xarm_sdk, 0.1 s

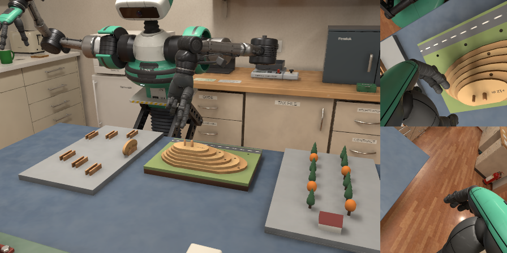R 431 -392 323, 0 -1 -100, 100 0 0, 96, tips 15 -12 123, 21 106 124, 4 106 125, -13 107 122, -28 104 102. L 528 314 135, 75 7 -66, 61 31 73, 42, tips 15 -19 124, 24 -75 126, 7 -76 125, -10 -40 66, -21 -39 60. Base. Camera 1371 673 453, -87 -34 -35, -36 93 -2
right.set_servo_cartesian([431.4, -392.1, 323.2, 179.8, 0.3, 90.0])
right.set_gripper_position(850)
right.move_thumb(15.0, -12.0, 123.1)
right.move_index(21.1, 105.6, 124.2)
right.move_middle(4.0, 106.3, 125.3)
right.move_ring(-12.5, 106.7, 121.6)
right.move_little(-28.1, 104.4, 102.2)
left.set_servo_cartesian([527.8, 314.5, 135.4, 132.3, 10.8, 104.8])
left.set_gripper_position(370)
left.move_thumb(15.1, -18.7, 124.4)
left.move_index(23.7, -75.3, 125.6)
left.move_middle(6.7, -75.6, 125.3)
left.move_ring(-10.0, -39.9, 66.4)
left.move_little(-21.4, -38.9, 59.8)
base.move(0.0, 0.0, 0.0)

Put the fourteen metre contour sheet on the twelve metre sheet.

right.set_servo_cartesian([431.0, -391.7, 323.5, 179.8, 0.3, 90.0])
left.set_servo_cartesian([532.2, 291.9, 129.3, 142.0, 14.9, 116.0])
left.set_gripper_position(369)
left.move_thumb(14.7, -18.8, 124.4)
left.move_index(23.8, -75.9, 125.6)
left.move_middle(5.9, -76.4, 125.4)
left.move_ring(-10.1, -40.0, 65.9)
left.move_little(-20.6, -38.9, 59.9)
